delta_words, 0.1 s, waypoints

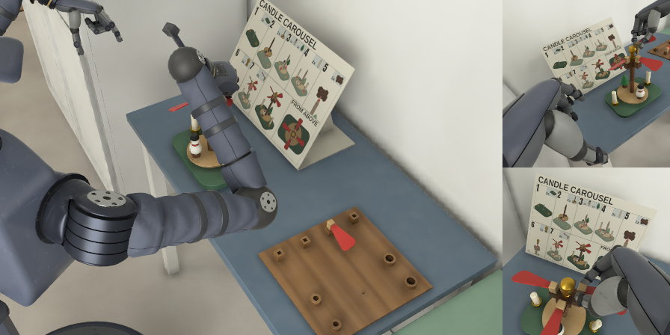R -95 835 1089, -23 90 37, 85 0 53, 2, tips 15 34 124, 16 57 125, 7 45 63, -10 42 56, -22 41 51. L -385 807 1244, 28 90 -34, -94 17 -31, 59, tips 15 3 125, 15 -97 125, 6 -44 74, -10 -40 66, -22 -39 60. Base. Camera 1838, 0 71 71, 100 1 0

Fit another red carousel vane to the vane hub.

R right 1 down 10 tipaway 0 close 2t502512497i502490496m500499500r499500501l501499501 L right 0 tipaway 0 close 1t500500500m500500500r500499499l500500500 B500500501
